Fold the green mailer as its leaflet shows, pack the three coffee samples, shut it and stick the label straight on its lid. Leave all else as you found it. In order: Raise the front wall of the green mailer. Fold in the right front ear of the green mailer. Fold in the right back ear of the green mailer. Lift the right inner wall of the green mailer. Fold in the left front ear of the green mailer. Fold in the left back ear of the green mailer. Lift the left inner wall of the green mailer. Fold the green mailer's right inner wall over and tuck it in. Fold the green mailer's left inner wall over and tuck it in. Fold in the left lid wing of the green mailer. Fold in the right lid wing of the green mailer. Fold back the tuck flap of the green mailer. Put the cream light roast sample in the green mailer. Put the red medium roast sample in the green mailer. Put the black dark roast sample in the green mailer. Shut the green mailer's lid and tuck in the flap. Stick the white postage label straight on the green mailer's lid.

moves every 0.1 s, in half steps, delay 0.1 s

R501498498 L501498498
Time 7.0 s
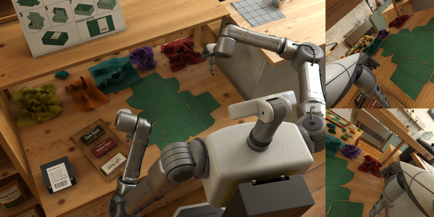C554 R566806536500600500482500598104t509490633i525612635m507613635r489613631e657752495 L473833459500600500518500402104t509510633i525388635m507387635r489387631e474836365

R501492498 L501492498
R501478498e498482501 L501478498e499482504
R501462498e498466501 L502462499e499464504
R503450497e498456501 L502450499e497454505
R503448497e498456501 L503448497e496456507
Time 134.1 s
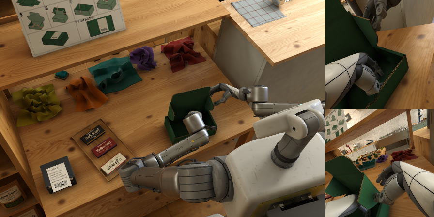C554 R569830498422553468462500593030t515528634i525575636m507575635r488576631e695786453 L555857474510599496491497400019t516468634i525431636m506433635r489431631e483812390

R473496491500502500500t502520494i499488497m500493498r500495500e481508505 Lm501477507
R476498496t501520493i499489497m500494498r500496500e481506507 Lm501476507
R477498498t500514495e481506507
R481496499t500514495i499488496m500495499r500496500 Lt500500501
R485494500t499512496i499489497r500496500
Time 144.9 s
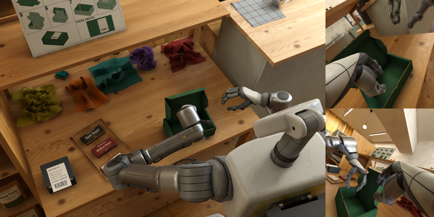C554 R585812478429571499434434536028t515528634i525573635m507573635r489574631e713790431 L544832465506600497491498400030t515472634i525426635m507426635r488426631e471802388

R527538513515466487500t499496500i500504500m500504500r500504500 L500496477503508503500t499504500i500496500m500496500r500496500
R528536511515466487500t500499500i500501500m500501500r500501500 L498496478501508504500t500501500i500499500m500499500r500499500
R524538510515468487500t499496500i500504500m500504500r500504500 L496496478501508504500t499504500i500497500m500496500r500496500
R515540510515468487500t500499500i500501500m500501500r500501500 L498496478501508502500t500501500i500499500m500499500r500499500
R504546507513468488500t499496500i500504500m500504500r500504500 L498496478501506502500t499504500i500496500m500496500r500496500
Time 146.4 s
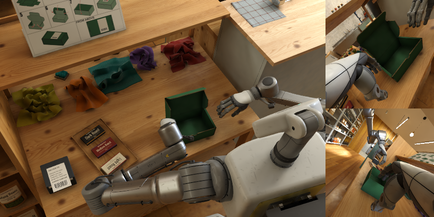C554 R591838483453587483418450471078t511504634i525598635m507599636r488599631e698787450 L517832445500600500506500400062t512488634i525410635m506409635r489410631e455795362

L404508466500464500500
L407512465500464500500
L408516467501462502500
L410516467501462502500
L412516466499462502500
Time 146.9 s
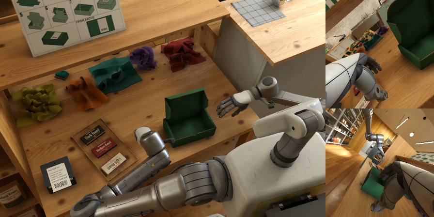C554 R591837483453587483418450471079t511503634i525598635m507599636r488599631e698787450 L490835436501600500541500409063t512489634i524409635m506409635r489409631e450786339

L412516466499462502500e495478458
L413518470501462502500e496480464
L414526476501466502500
L419538483501470502500
L441532489501480502500
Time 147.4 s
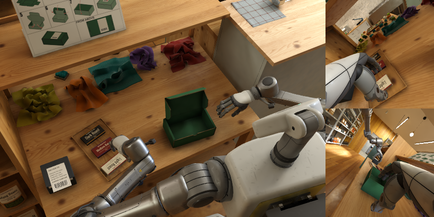C554 R591837483453587483418450471079t511503634i525598635m507599636r488599631e698787450 L466842429500600500568500427063t512489634i524409635m506409635r489409631e449782329

L472518495500490500500
L491506498
hold
L502498499501500502500
hold
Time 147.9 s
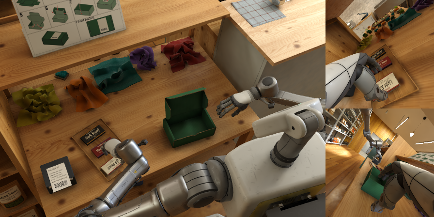C554 R591837483453587483418450471079t511503634i525598635m507599636r488599631e698787450 L462845429500600500571500430063t512489634i524409635m506409635r489409631e450783328

hold
hold
hold
R504498499 L504498499
hold
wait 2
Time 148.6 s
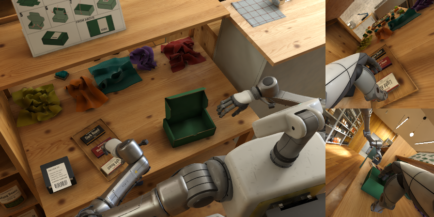C554 R591837483453587483418450471079t511503634i525598635m507599636r488599631e698786450 L463844429500600500571500430063t512489634i524409635m506409635r489409631e450783328

L501528502500498500500
L501556504
L501560504e517534510
L500546500
L499524498
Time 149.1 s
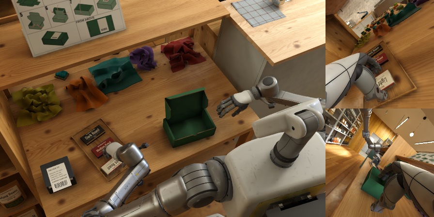C554 R591837483453587483418450471079t511503634i525598635m507599636r488599631e698787450 L463855430500600500572500430063t512489634i524409635m506409635r489409631e453788329

L501508498
hold
R501500498 Lt500498500i500502500m500502500r500502500
Lt501495500i500505500m500505500r500505500
hold
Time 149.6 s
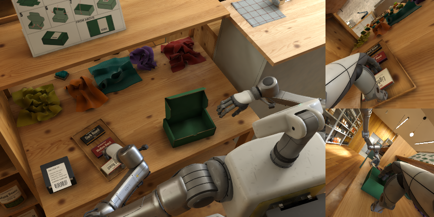C554 R591838483453587483418450471079t511503634i525598635m507599636r488599631e698787450 L462857430500600500572500430061t512488634i524411635m506411635r489411631e454790329

Lt500499500i501500500m501500500
L501500498t500495500i500503500m500501500
Lt500491499i500505500m500502500r500501500
Lt500491499r500504500
Lt500492499i500505500m500503500r500506500
Lt500493499i500506499m500504499r500501500
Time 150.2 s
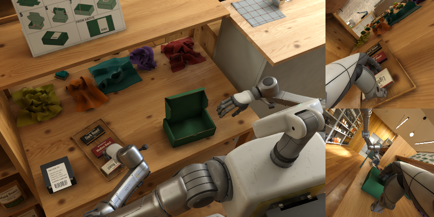C554 R591838483453587483418450471079t511503634i525598635m507599636r488599631e698787450 L463857430500600500572500430052t513482634i525414636m506414635r489414631e454790329

Lt500492499r500501500
Lt500492499
Lt500492499m500502500
Lt500492499
L501496498t500492499
L504474499t500492499
L509450502500502500500t500492500m500503500
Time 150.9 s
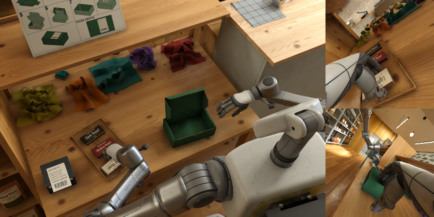C554 R591838483453587483418450471079t511503634i525598635m507599636r488599631e698787450 L463856430500600500572500430051t513482634i525415635m506415635r489415632e453789329

L527444507500512500500t500492500
L549452511500522500500t500492499
L569460516500532500500t500491499e487486527
L580462519500538500500t500491499
L584466520500538500500t500492499
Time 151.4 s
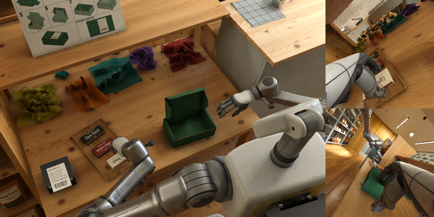C554 R591838483453587483418450471079t511503634i525598635m507599636r488599631e698787450 L474844433500600500558500419051t513482634i525415635m506415635r489415632e450785333

L587468522499538498500t500492499
L587468522499540498500t500492499
L584466520500540500500t500491499
L585468522500538500500t500491499e498504559
L589472523499536498500t500492499
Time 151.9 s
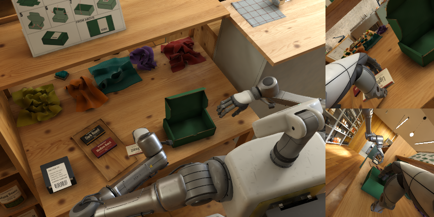C554 R591838483453587483418450471079t511503634i525598635m507599636r488599631e698787450 L497836439499600500526500403051t513483634i525415635m506415635r489415632e449787345

L595480528499536498500t500492499
L598486531499534498500t500492499
L601490534499532498500t500491499
L605494535501530498500t500491499e536530592
L604496538502530499500t500492499
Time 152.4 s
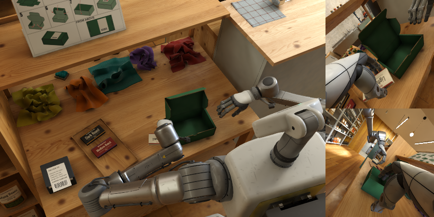C554 R591838483453587483418450471079t511503634i525598635m507599636r488599631e698787450 L522832447500600499495499400051t513483634i525415635m506415635r489415632e456795366

L600496541500528500500t500492499
L591502552499520498500t500492499
L578508564499512498500t500491499
L565514571501506498500t500491499
L555514572t500492499
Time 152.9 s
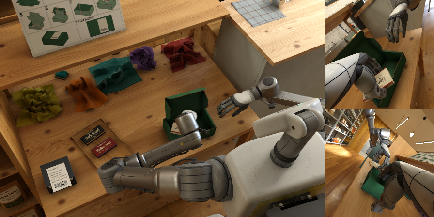C554 R591838483453587483418450471079t511503634i525598635m507599636r488599631e698787450 L544833459499600499477499403051t513483634i525415635m506415635r489415632e467800385

L532510549502500499500t500492499i499504500
L514504521t500492499
L501500504t500491499
Lt500492499
Lt500492499
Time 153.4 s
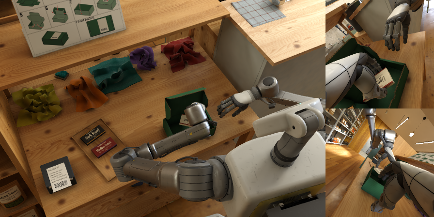C554 R591838483453587483418450471079t511503634i525598635m507599636r488599631e698787450 L553835470500600500476499403051t513482634i524415635m506415635r489415632e476802395

Lt500492499
Lt500492499
Lt500492499
Lt500492499
L497498497t500492499
Lt500492499
Lt500492499
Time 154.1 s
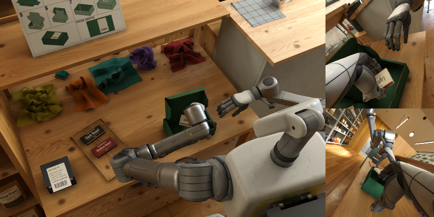C554 R591838483453587483418450471079t511503634i525598635m507599636r488599631e698787450 L552835470500600500476500403051t513482634i524415635m506415635r489415632e475802395

Lt500492499m500503499
Lt499492499
L497508505t499492499
L495524518t499492499e502498506
L493540521t499492499
L497554511t499492499
L498562501t499492499
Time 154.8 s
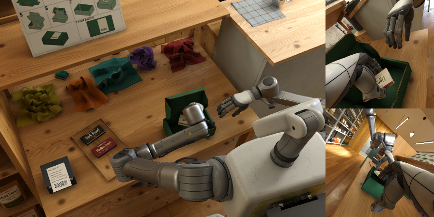C554 R591838483453587483418450471079t511503634i525598635m507599636r488599631e698787450 L551840473500600500476500403051t513482634i524415635m506415635r489415632e476802395

L499564496t499492499
L499556496t499492499i500504500
L501544498t499492499r500502499
L499528498t500496500i500502500m500501500r500501500
Lt500499500i499500500m500501500r500499500
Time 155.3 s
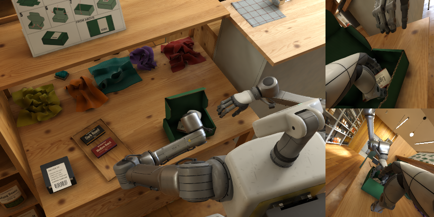C554 R591838483453587483418450471079t511503634i525598635m507599636r488599631e698787450 L551855474500600500476500403051t513482634i525415636m506415635r489415631e479808390

Lt500501500i500499500m500499500
Lr500499500
Lt500501500i500498500m500498500r500498500
Lt500501500i500498500m500498500
Li500498500
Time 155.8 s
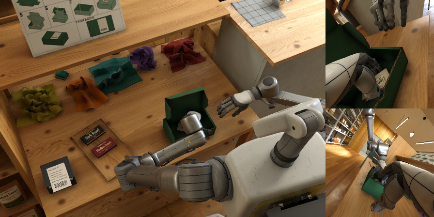C554 R591838483453587483418450471079t511503634i525598635m507599636r488599631e698787450 L551857474500600500476500403055t513484634i524414635m506413635r489413631e479809389

Lt500501500i500498500
hold
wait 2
L499464498e490482515
L499428498i500499500e483470528
L499408498i500501500m500501500
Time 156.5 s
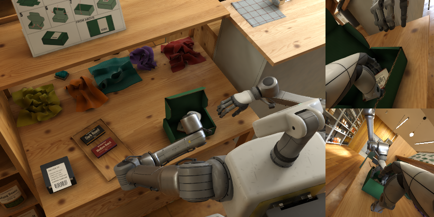C554 R591838483453587483418450471079t511503634i525598635m507599636r488599631e698786450 L551852474500600500476500403057t513485634i524412635m506412635r489412631e478806392

L500410492t500501500i501500500m500499500r500499500
L496418472m500499500
L490432449t500502500i500499500r500498500
L472458427t500503500i500498500m500498500r500498500
L452482416500498500500t500502500m500499500e447486436
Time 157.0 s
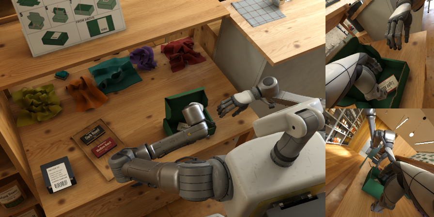C554 R591838483453587483418450471079t511503634i525598635m507599636r488599631e698787450 L550832467500600501476501403059t513486634i525412635m506411635r489411631e471801391

L433496423498492501500t500502500i500498500m500498500r500498500
L418500437498484501500
L408504453498476501500
L402506461500472500500
R499498498 L399506464500470500500
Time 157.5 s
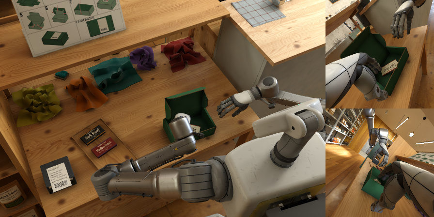C554 R591838483453587483418450471079t511503634i525598635m507599636r488599631e698787450 L530831450500600500490500401063t512488634i525410635m506409635r489409631e458797368

L397504466500468500500e462464421
L399506474498468501500
L398508483499470502500
L399510495501470502500
L397512504501470502500
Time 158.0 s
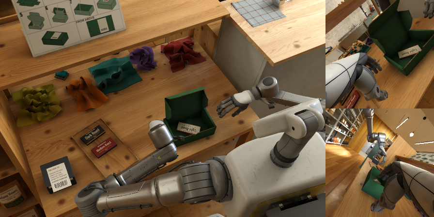C554 R591837483453587483418450471079t511503634i525598635m507599636r488599631e698787450 L505833444500600500515500401063t512488634i525410635m506409635r489409631e450789352

L397512510501468502500
L397512512500468500500e489478482
L397514512500470500500e489478489
L398512514501470502500e492486494
L397512512501470502500e497492497
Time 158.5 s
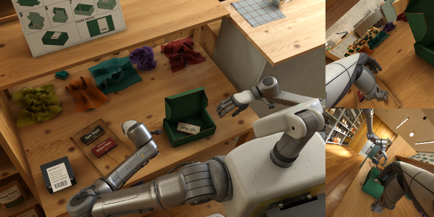C554 R591838483453587483418450471079t511503634i525598635m507599636r488599631e698787450 L478836447501600500542499409063t512488634i525410635m506409635r489409631e447782345

L401516511501470502500e500498500
L408528507501474502500e502506501
L421536501501476502500e506514500
L449528497501484502500
L479514498
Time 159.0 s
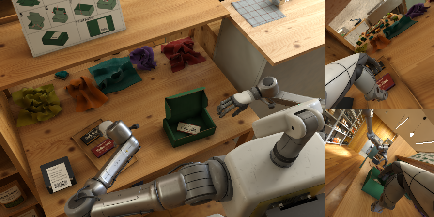C554 R591838483453587483418450471079t511503634i525598635m507599636r488599631e698787450 L451843450501600500565499424063t512488634i525410635m506409635r489409631e447782343

hold
hold
hold
hold
hold
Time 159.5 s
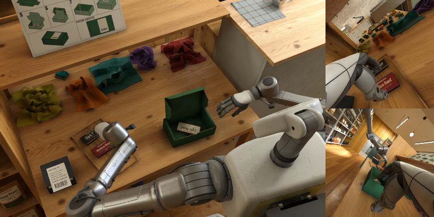C554 R591838483453587483418450471079t511503634i525598635m507599636r488599631e698787450 L450845450500600500566500424063t512488634i525410635m506409635r489409631e447782343

hold
hold
L504496499
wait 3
L502528499500498500500
L500556500
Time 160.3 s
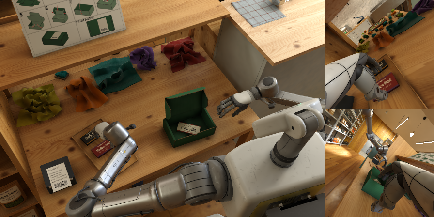C554 R591837483453587483418450471079t511503634i525598635m507599636r488599631e698787450 L450845450500600500566500424063t512488634i525410635m506409635r489409631e447782344

L502560499
L501544498
L501524498
L501508498
hold
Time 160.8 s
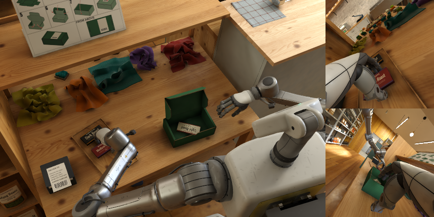C554 R591837483453587483418450471079t511503634i525598635m507599636r488599631e698787450 L450857450500600500566500425063t512488634i525410635m506409635r489409631e451790344

Lt500498500i500502500m500502500r500502500
Lt501495500i500505500m500505500r500505500
hold
L501500498500500500500t500499500i500501500m500500501r500504500
Lt500495500i500503500m500501500
Lt500491499i500505500m500502500
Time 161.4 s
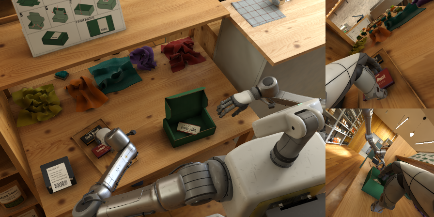C554 R591838483453587483418450471079t511503634i525598635m507599636r488599631e698787450 L450857450500600500566500425056t513485634i525412635m506413635r489414631e451790344

Lt500491499r500504500
Lt500492499i500505500m500503500r500505500
Lt500492499i499506499m500504499r500502500
Lt500492499
Lt500492499r500502499
Lt500492499i500505500m500502500
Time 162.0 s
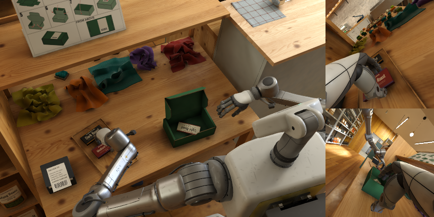C554 R591838483453587483418450471079t511503634i525598635m507599636r488599631e698787450 L450857450500600500566500425051t513482634i524415635m506415635r488415632e451790344

hold
L501496498t500492499r500501500
L503474497t500492499
L510450497500502500500t500492499e482472503
L536444494500512500500t500492499e481468499
L565452488500522500500t500492499e488478495
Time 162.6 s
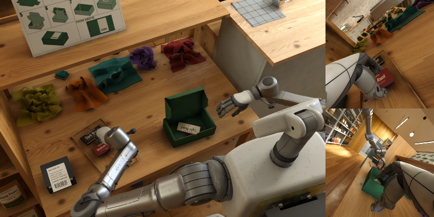C554 R591838483453587483418450471079t511503634i525598635m507599636r488599631e698787450 L451850450500600500565500424051t513482634i525415636m506414635r488415631e449786343

L589458484500528500500t500492499e493486496
L603464482500532500500t500492499e496492499
L607468483500534500500t500492499e499498504
L609468482499534498500t500492499e501500510
L609468482499534498500t500492499e500504516
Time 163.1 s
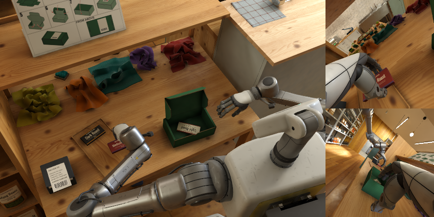C554 R591837483453587483418450471079t511503634i525598635m507599636r488599631e698787450 L473842446499600500545501411051t513482634i525415636m506414635r488415631e448784342

L607468483499534498500t500492499
L608470487499536498500t500492499
L610472492499534498500t500492499
L610478507500532500500t500492499
L609484518498532501500t500492499e524534579
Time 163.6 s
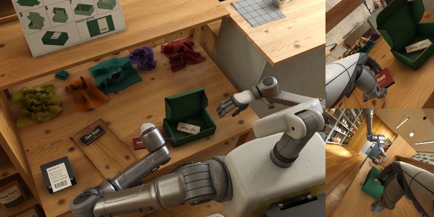C554 R591837483453587483418450471079t511503634i525598635m507599636r488599631e698787450 L502834442500600500516501401051t513482634i525415636m506414635r488415631e449787348

L607490528498530499500t500492499e529532590
L607494535499528498500t500492499e536534594
L606496539499528498500t500492499
L603496542500528500500t500492499
L592500554502520499500t500492499
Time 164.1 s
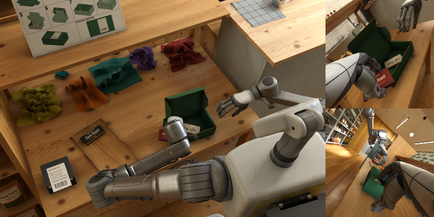C554 R591838483453587483418450471079t511503634i525598635m507599636r488599631e698787450 L530832450499600500489500401051t513482634i525415636m506414635r488415631e458797371

L580508565501512498500t500492499
L568514574t500492499
L556516576t500492499
L535510551502500499500t499492499e534500547
L514504521t499492499e512496522
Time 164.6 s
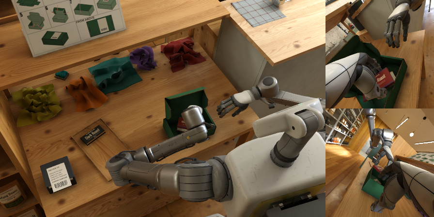C554 R591838483453587483418450471079t511503634i525598635m507599636r488599631e698787450 L552835469500600499478499402051t513482634i525415636m506414635r488415631e475802395

L501500504t499492499e502498506
Lt499492499e500502500
Lt499492499
Lt499492499
Lt499492499
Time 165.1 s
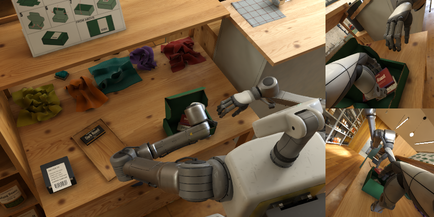C554 R591838483453587483418450471079t511503634i525598635m507599636r488599631e698787450 L553835471500600500478500402051t513482634i525415636m506414635r488415631e476802396

Lt499492499
L497498497t499492499
Lt499492499
L497498497t499492499
Lt499492499
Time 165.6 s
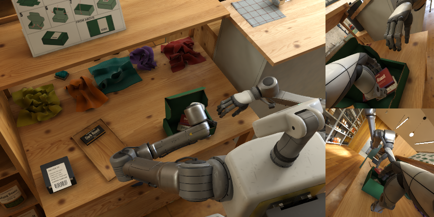C554 R591838483453587483418450471079t511503634i525598635m507599636r488599631e698787450 L552835471500600500478500402051t513482634i525415636m506414635r488415631e475802396

Lt499492499
Lt499492499
L497506505t499492499
L495520518t499492499
L495536520t499492499
L497548511t499492499
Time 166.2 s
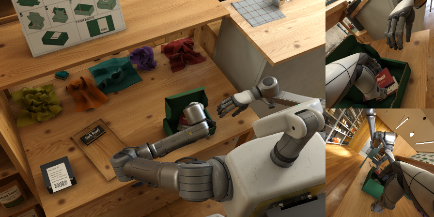C554 R591838483453587483418450471079t511503634i525598635m507599636r488599631e698787450 L552839474500600500478500402051t513482634i525415636m506414635r488415631e476803396

L498554501t499492499
L499554498t499492499
L499548498t499492499
L499538498t499492499
L499524498t499496500i500502500m500501500r500501500
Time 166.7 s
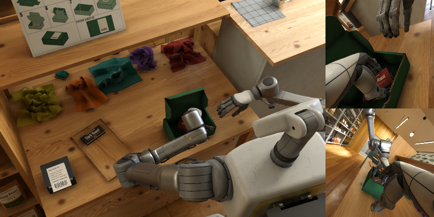C554 R591838483453587483418450471079t511503634i525598635m507599636r488599631e698787450 L552853475500600500478500402051t513482634i525415636m506414635r488415631e479808391

L499510496t500499500i500501500m500501500r500501500
Lt500501500i500499500m500499500r500499500
Li500499500
Lt500501500i500499500m500498500r500498500
Lt500501500i500499500r500498500
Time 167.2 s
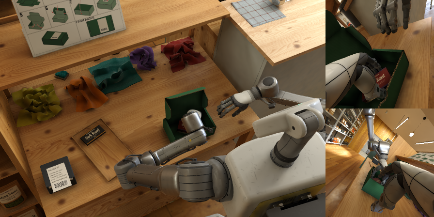C554 R591838483453587483418450471079t511503634i525598635m507599636r488599631e698787450 L551854474500600500478500402055t513484634i525413636m506412635r488412631e480808391

Li500499500
hold
Lt500501500
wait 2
L499462498
L499424498e483468528
L500406492
L499410482t500502500i500498500m500499500r500499500
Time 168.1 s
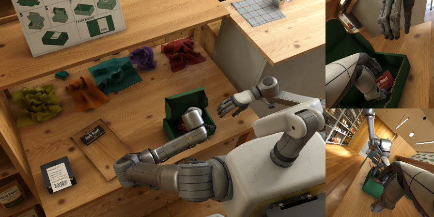C554 R591837483453587483418450471079t511503634i525598635m507599636r488599631e698786450 L551844474500600501478501402056t513485634i525413636m506412635r488412631e477804394

L490430455
L475452430i500499500
L456476417498498501500t500502500i500498500m500498500r500498500
L440490417498494501500t500502500
L421498431498484499500e444484416
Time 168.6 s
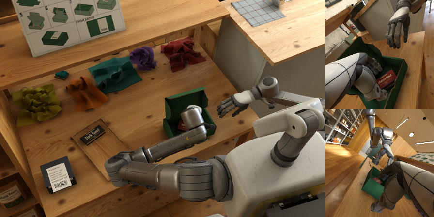C554 R591838483453587483418450471079t511503634i525598635m507599636r488599631e698787450 L545831460500600501479501402060t512487634i525410636m506411635r488410631e467801384

L408502446500476500500e445478414
L399506457498472501500
L398506462498470501500
L397504466500468500500
L397504472501468502500
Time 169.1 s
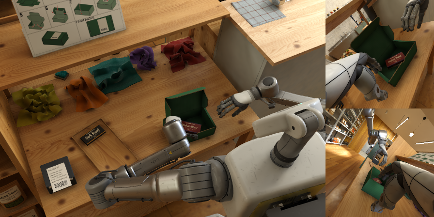C554 R591838483453587483418450471079t511503634i525598635m507599636r488599631e698787450 L523832448501600500499500400062t512488634i525410636m506410635r488410631e456796365

L397508489499470502500
L398510505499472502500e474462466
L398508522500474500500
L399508534501476502500
L400508538501478502500
